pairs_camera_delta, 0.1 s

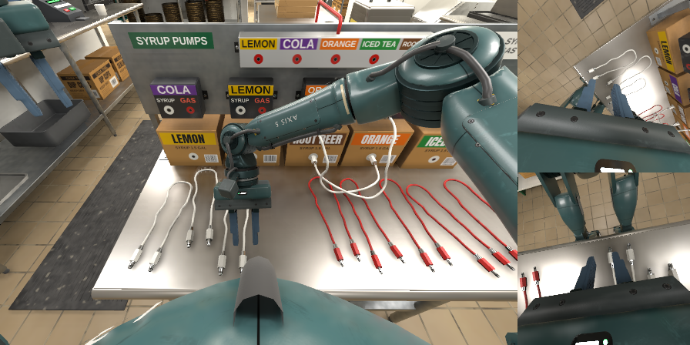R -28 140 450, 4 98 19, -100 4 -2, 30. L -333 -111 335, 0 69 72, 71 -51 48, 30. Base. Head 0 46. Camera 519, 0 -70 -72

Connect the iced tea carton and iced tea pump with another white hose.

R: position x=-8 y=+16 z=+13 rotation rx=-0.6 ry=+1.7 rz=+2.5 | L: position x=+0 y=+0 z=+0 | base forward=+0 left=+0 turn_left=+0.0 | head pan=-0.1 tilt=-0.1
